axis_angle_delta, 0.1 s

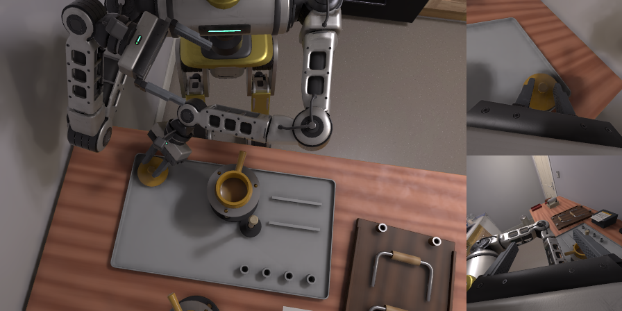R 277 -61 390, 38 88 -29, 90 -42 -11, 110. L 367 -210 50, 47 -61 -64, -79 -61 0, 38. Base. Camera 618 10 979, -29 0 -96, 3 100 -1

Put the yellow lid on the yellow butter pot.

right position: 0.0 0.0 0.0
left position: 0.3 -0.4 -1.2; gripper: 3.5
